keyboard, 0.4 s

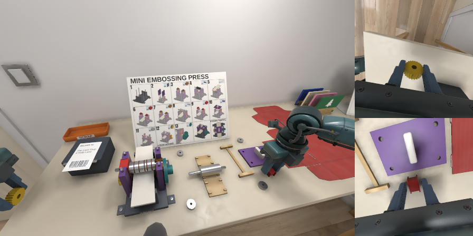R 323 403 270, 0 100 0, 98 0 19, 34. L -422 355 159, 0 100 1, -19 -1 98, 37. Base. Head -8 35. Camera 1305, 0 57 82, 100 0 0

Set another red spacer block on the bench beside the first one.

R> a31 r60 s2 L> x37
